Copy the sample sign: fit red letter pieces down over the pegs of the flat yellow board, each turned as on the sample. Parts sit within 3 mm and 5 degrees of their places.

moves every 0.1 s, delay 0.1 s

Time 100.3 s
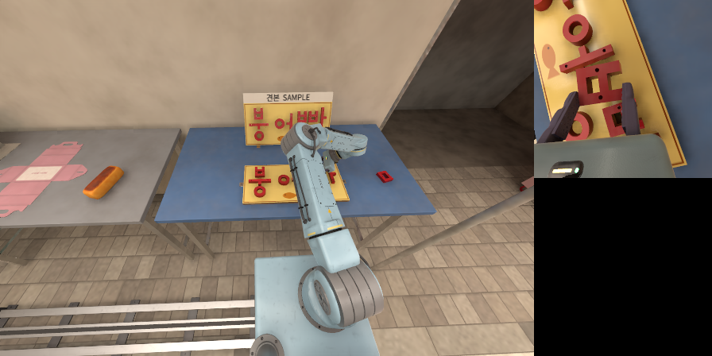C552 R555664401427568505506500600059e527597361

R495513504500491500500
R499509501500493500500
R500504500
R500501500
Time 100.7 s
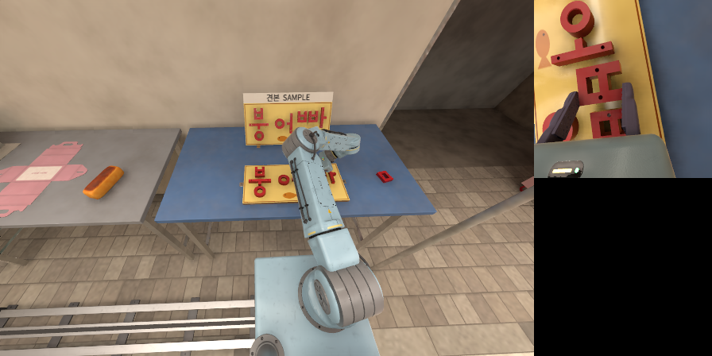C552 R554668402427568496495500600059e528601362

hold
hold
R501502500500500501500
R501504500500500502500
R501505500
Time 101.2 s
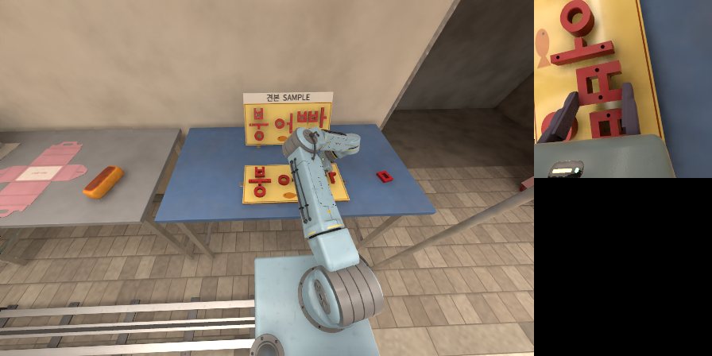C552 R554669402426568497495500600059e529601363

R500506500
R500506500
R500506500
R500506500e496508500
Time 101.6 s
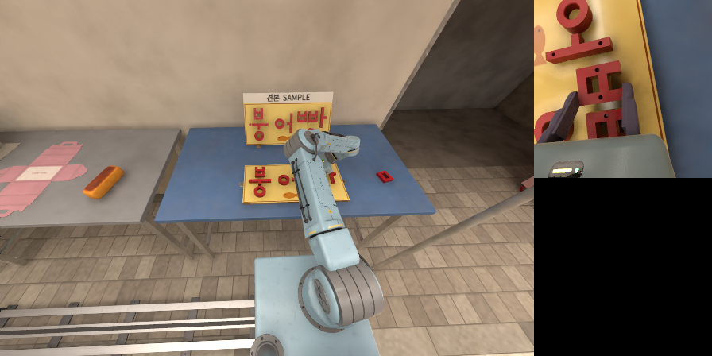C552 R554671402426567497495500600059e530603363

R500506500
R500505500
R500504500
hold
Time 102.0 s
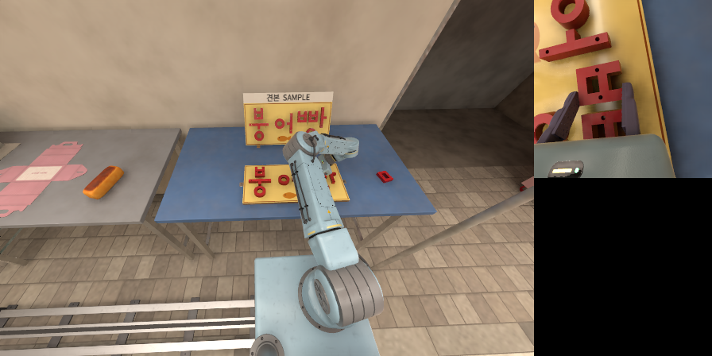C552 R554674402426567497495500600059e529606363

hold
R500501500500500500510
R500501500500500500506
hold
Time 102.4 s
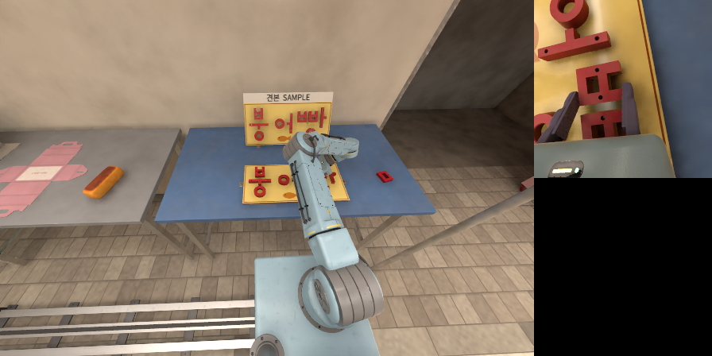C552 R554674402426567497495500600066e529606363

hold
hold
R499498501
R499492502500501500500
R500484501500502500500
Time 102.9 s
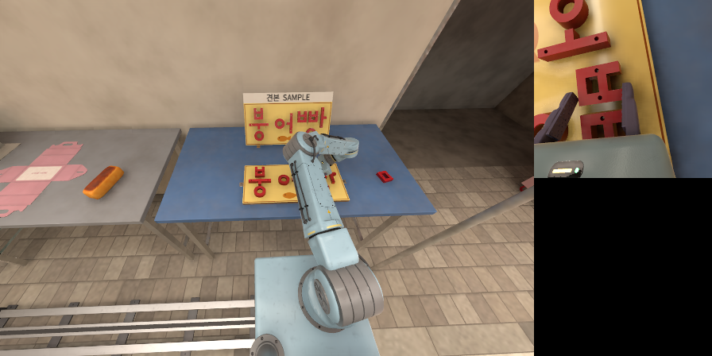C552 R554672402426567497496500600066e529605363

R500477500500505500500
R500472500500510500500
R499468500500514500500
R499468499500516501500
